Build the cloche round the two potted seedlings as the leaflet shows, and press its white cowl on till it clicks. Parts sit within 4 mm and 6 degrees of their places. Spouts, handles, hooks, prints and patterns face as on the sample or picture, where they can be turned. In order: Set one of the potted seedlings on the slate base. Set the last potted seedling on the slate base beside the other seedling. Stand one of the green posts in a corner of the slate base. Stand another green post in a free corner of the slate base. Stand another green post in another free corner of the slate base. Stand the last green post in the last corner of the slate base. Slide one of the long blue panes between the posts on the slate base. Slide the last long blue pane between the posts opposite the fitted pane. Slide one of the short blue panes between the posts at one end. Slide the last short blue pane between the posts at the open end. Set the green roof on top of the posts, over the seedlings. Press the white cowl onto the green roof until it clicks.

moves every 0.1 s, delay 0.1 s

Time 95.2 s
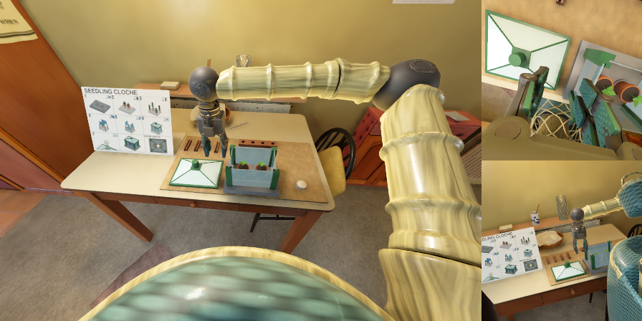C546 R470599361501600499600499491050e591536347

R451515506e454506513
R460513505501500501500e462507510
R471512503
R484513502
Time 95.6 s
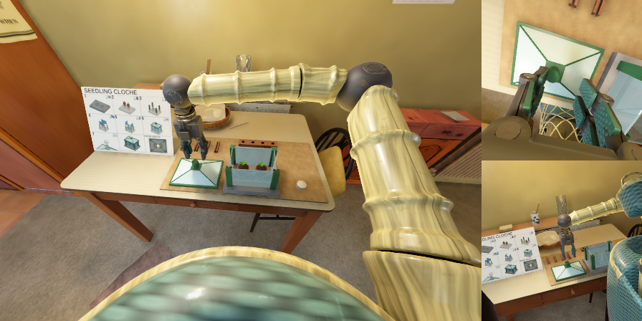C546 R452604363501600499600499491050e571539353

R493513501
R499508500
hold
R500500500
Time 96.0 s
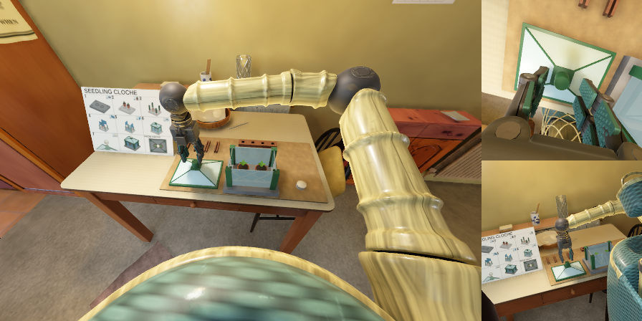C546 R449609364500600499600499491050e567542354

hold
R500501500
R500505500
R500511500
R500517500
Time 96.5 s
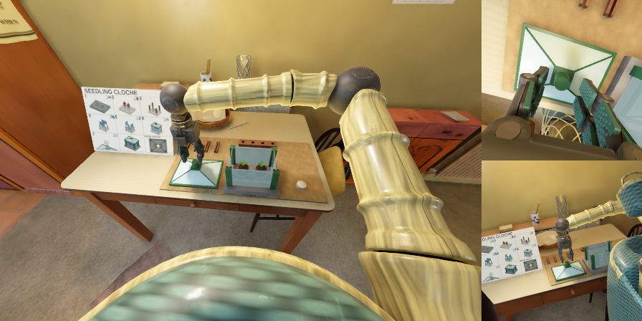C546 R449610364500600500600500491050e567542355

R500521500
R500519500
R500514500
R500507499
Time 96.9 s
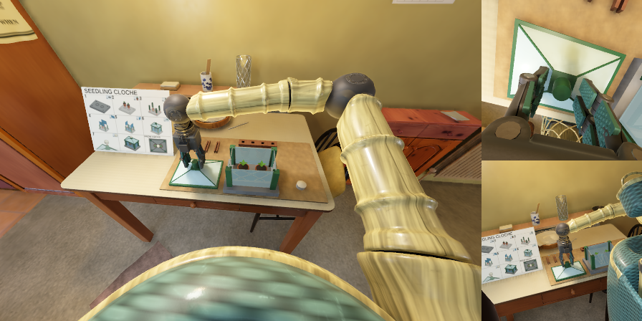C546 R449618364500600499600500491050e567546356

R500502499
hold
R500500500500500500469
hold
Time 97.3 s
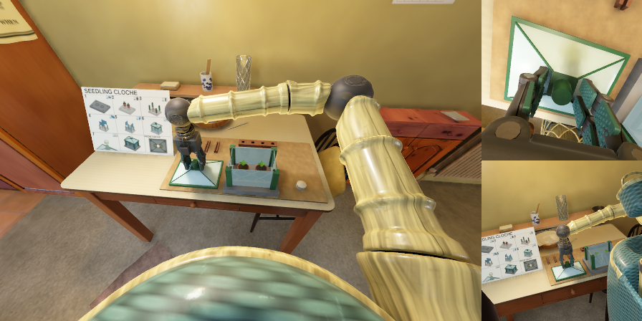C546 R449620364500600499600500491050e567547356

hold
hold
hold
hold
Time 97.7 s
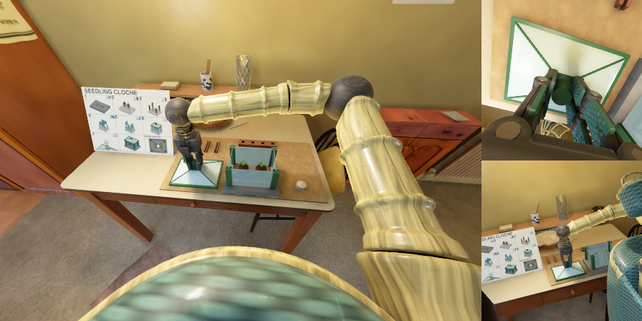C546 R449620364500600499600500491025e567547356

hold
R500500500500500500490
hold
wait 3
R500492500
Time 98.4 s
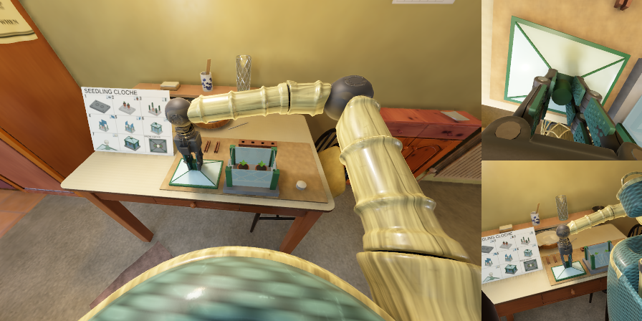C546 R449620364500600499600500491025e567547356

R500483500
R500469500
R500457500
R500448499e500478494
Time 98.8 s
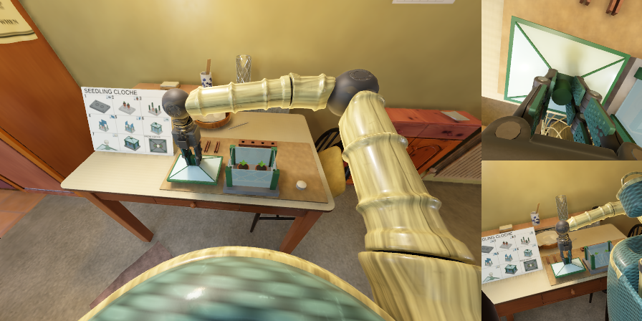C546 R449610364500600499600500491025e567543355

R502447499e502477493
R511452499
R522461497
R536474495
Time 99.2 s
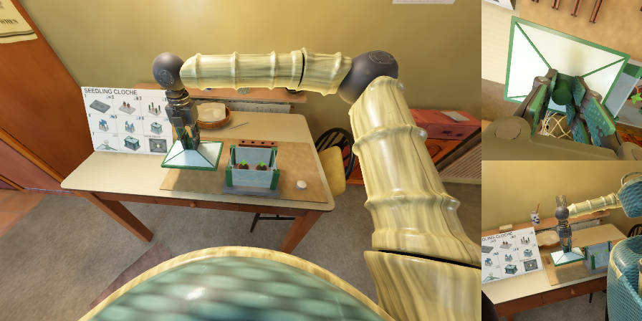C546 R452589363500600500600500491025e570533352

R546486495
R552493495
R555496494
R555497493e552506482
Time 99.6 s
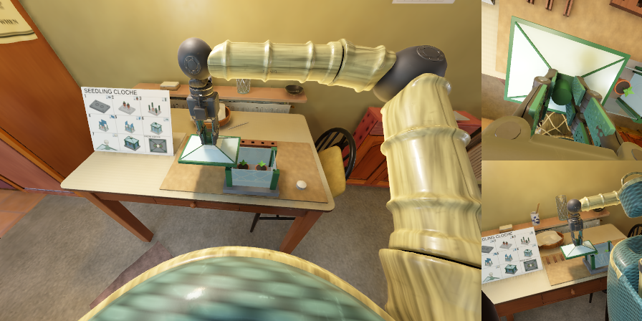C546 R472583361500600500600500491025e587530346

R554497493e550508481
R553498494
R552497494
R542499495
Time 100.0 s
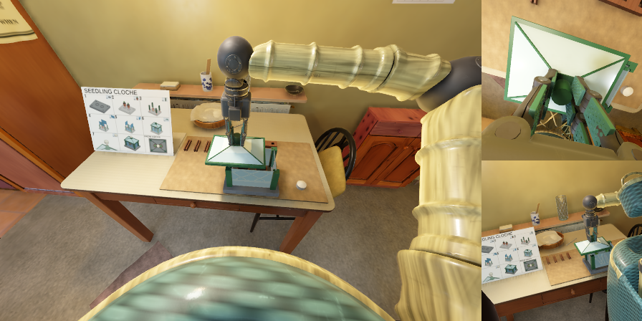C546 R495582358500600500600500491025e610533337

R531501497
R517507498
R506510499
R501508500
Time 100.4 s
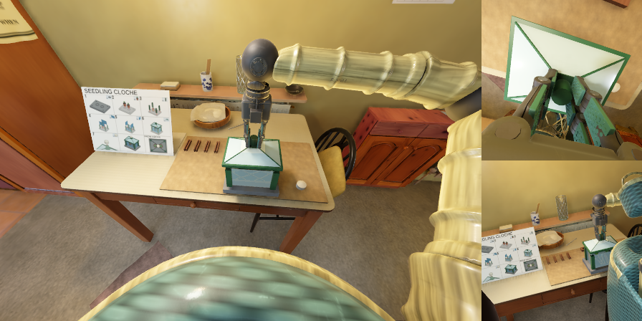C546 R507584356500600499600500491025e623535330

hold
hold
hold
R499503500500500500506
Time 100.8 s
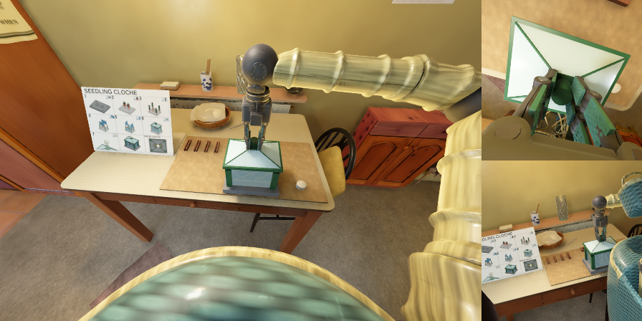C546 R507586357500600499600500491025e623536330

R499508500
R500510500
R500509500e501508502
R500507500
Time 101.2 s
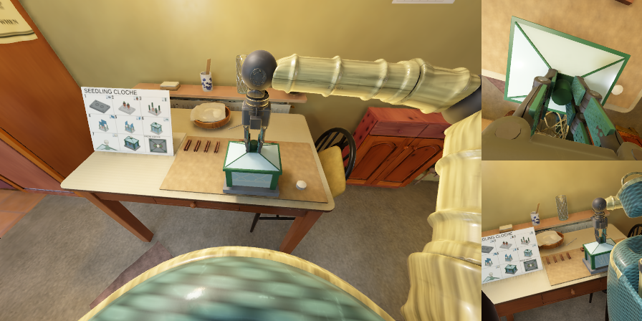C546 R507589357500600499600500491025e623537330

R499506500
R499503500
hold
hold
hold
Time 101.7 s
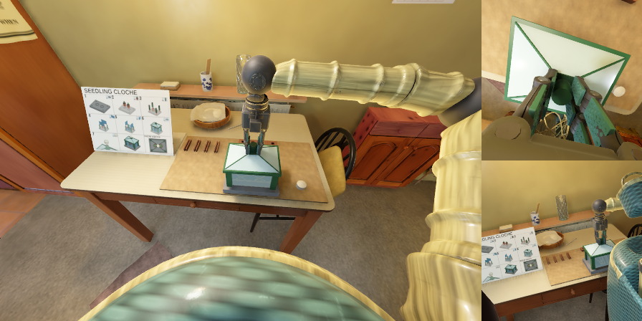C546 R507591357500600499600500491025e623539331

hold
R500500500500500500521
hold
hold
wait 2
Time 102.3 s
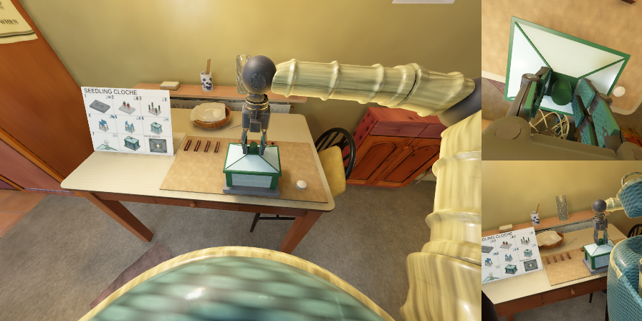C546 R507591357500600499600500491046e623539331

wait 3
R500494500
R500487499
R501477499
R505472499500500500514
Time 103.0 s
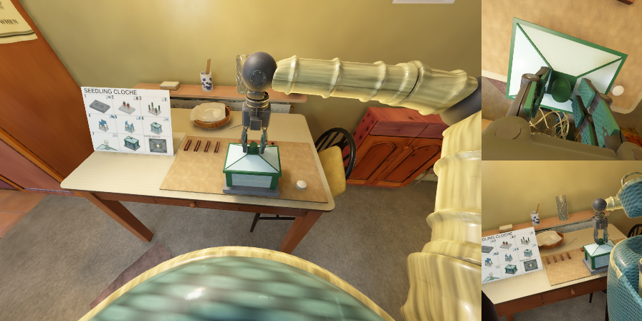C546 R507589356500600499600500491046e623537331

R514476497
R524486494
R534499492e529507479
R542509491e535516475
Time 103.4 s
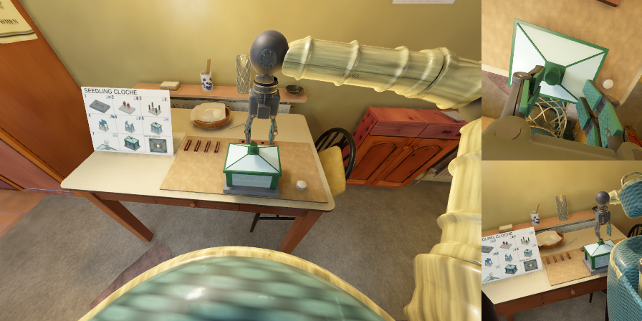C546 R513579355500600499600500491060e628534326

R546514490
R546514490
R546514490
R545514490
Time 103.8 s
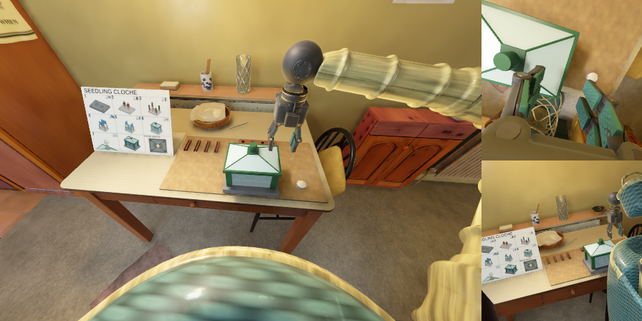C546 R532584351499600499600501491060e644541313

R544517490e532520464
R541521491e528522466
R532530493e522522472
R521536495e516520480
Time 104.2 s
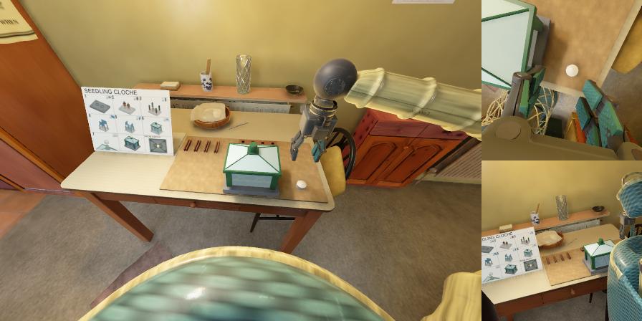C546 R551592346499600499600500491060e659549297

R511541498e509519490
R504541500e504517497
R500540500e503517500
R499536500e500514502
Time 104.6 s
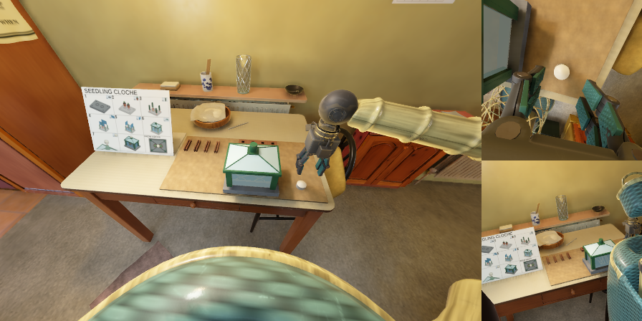C546 R557609345500600499600500491060e663557291

R499527500e501511501
R499518500
R500508500
hold
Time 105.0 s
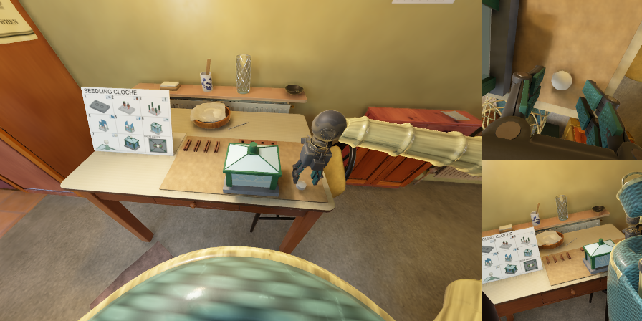C546 R557621345500600499600500491060e664563291

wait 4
R499499500
hold
hold
hold
R499505500
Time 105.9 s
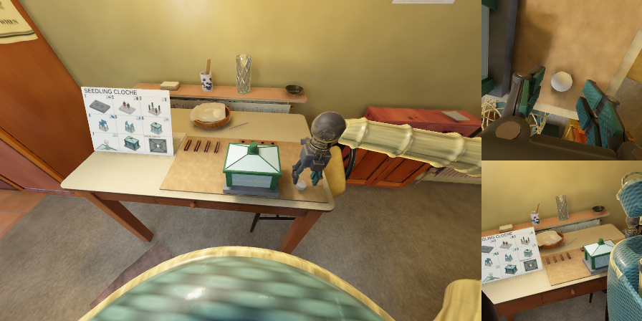C546 R557622345500600499600500491060e664563291

R499510499
R499515499
R500518500
R500517500
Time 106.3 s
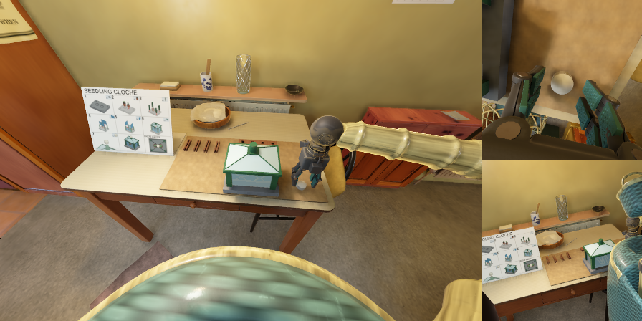C546 R557626345500600499600500491060e664564292

R500513500
R499506500
hold
hold
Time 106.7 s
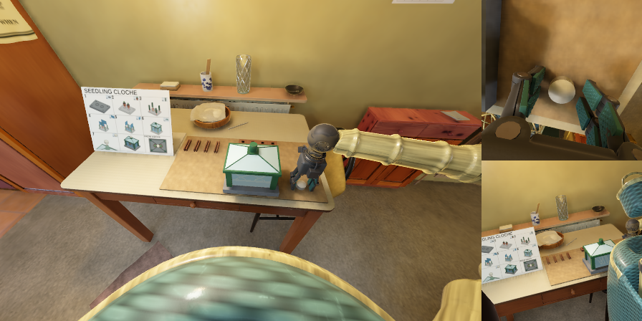C546 R557631345500600499600500491060e664566292

R500500500500500499460
R500500500500500499460
R499500500500500500460
R499500500500500500465
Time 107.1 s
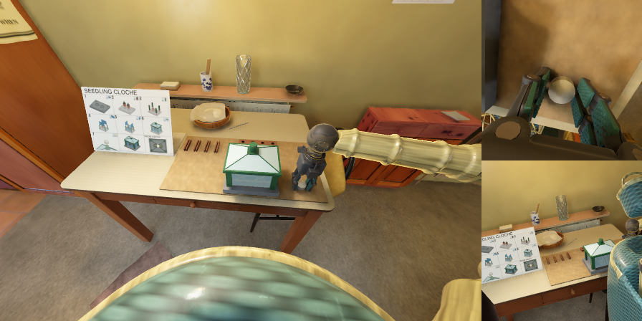C546 R557631345501600499600499491035e664566292

R500500500
hold
hold
hold
R499493500
